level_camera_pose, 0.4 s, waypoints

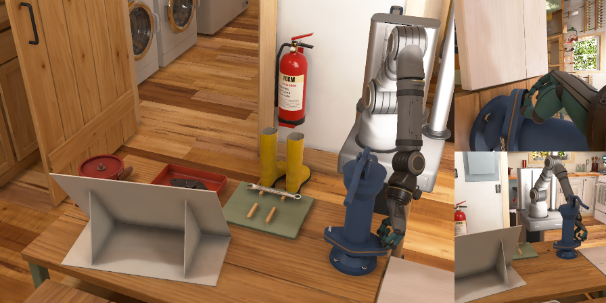R 366 958 1083, -50 86 -3, 8 1 -100, 2, tips 15 28 89, 15 50 91, 6 36 58. Base. Camera 1035, -1 53 85, 100 2 0
R592740521450586497508501400002t500500500i500500500m500500500 B500500500

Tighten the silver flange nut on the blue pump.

R592740522470593523428494431000t501508497i501492496m500500497
